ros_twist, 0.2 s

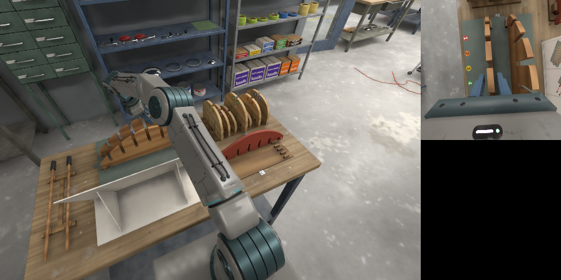R 731 96 1007, 1 -35 -94, -100 -1 0, 28. Base. Camera -4 118 1609, 62 -28 -74, -41 -91 0

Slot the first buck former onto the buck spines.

twist: {linear: {x: -0.010, y: -0.025, z: 0.147}, angular: {x: 0.00, y: 0.00, z: 0.07}}
gripper: {position: 0.028}
cmd_vel: {linear: {x: 0.000, y: 0.000}, angular: {z: 0.00}}
